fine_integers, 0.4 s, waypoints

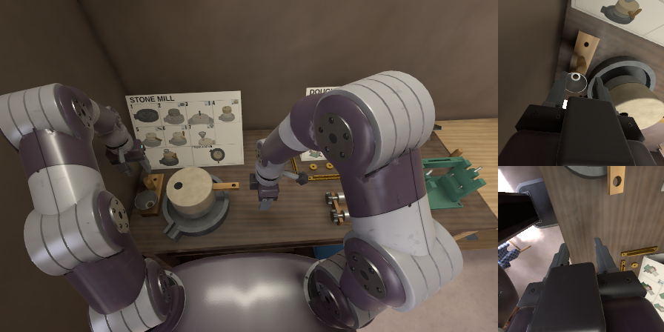R 324 -66 183, 0 4 -100, 100 0 0, 50. L 464 339 163, 0 0 -100, 14 -99 0, 50. Base. Camera 15 -3 799, 57 -4 -82, -6 -100 0
32398,-6598,18293,-21973,-22011,-478,4979,46351,33909,16339,-31339,-2185,-39,5000,0,0,0

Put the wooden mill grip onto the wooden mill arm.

28042,-14057,17710,-22144,-22175,-56,4979,46312,33860,16378,-31326,-2138,-88,5000,-3,1,2
